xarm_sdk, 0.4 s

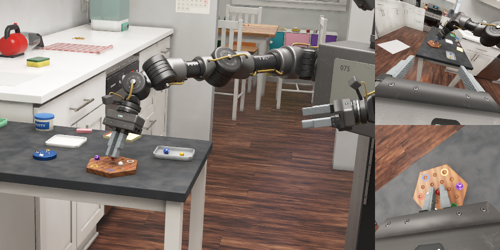R 834 -346 867, 48 13 -87, 25 -97 0, 12. L 507 74 1021, 58 -79 -22, -80 -60 4, 110. Camera 1852 1031 1426, -66 -70 -26, -73 68 5
right.set_servo_cartesian([834.1, -346.1, 867.1, -179.8, -30.0, 14.1])
right.set_gripper_position(96)
left.set_servo_cartesian([506.8, 74.5, 1020.5, 169.1, -76.8, -42.6])
left.set_gripper_position(850)

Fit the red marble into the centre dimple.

right.set_servo_cartesian([834.7, -347.7, 852.2, -179.8, -30.0, 14.1])
right.set_gripper_position(212)
left.set_servo_cartesian([507.0, 74.3, 1020.4, 169.1, -76.8, -42.7])
